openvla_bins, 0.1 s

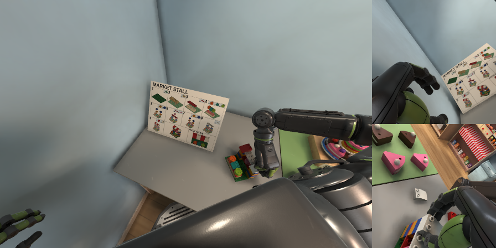R 313 179 525, 0 64 77, 22 75 -63, 25, tips 16 27 124, 24 68 124, 7 68 124, -10 43 56, -22 42 51. L -344 235 279, 33 -13 93, -29 93 23, 42, tips 15 -18 124, 24 -76 126, 6 -75 125, -10 -40 66, -21 -39 59. Base. Head -19 51. Camera 636, 0 -63 -77

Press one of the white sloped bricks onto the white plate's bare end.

128 128 128 128 128 128 29 127 111 136 129 136 131 129 137 132 128 128 128 128 128 128 128 128 128 128 128 128 113 128 128 128 128 128 128 128 128 128 128 128 128 128 128 128 128 128 128 128 128
